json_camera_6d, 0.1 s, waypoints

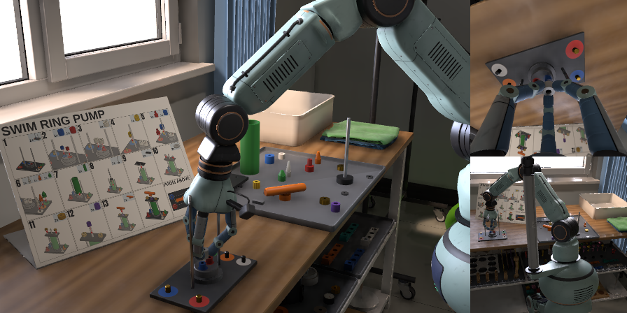R -59 172 1021, -14 94 32, -95 -4 -30, 15, tips 0 -15 146, 13 8 146, -14 8 146. Base. Camera 565, 0 -95 -32
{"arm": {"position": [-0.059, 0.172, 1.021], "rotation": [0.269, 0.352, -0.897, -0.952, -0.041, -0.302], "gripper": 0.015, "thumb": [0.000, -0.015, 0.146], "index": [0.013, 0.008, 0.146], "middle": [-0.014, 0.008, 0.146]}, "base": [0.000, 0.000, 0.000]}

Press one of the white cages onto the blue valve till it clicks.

{"arm": {"position": [-0.060, 0.176, 1.023], "rotation": [0.267, 0.356, -0.896, -0.952, -0.046, -0.302], "gripper": 0.000, "thumb": [0.000, -0.006, 0.142], "index": [0.002, 0.002, 0.140], "middle": [0.000, 0.000, 0.139]}, "base": [0.000, 0.000, 0.000]}
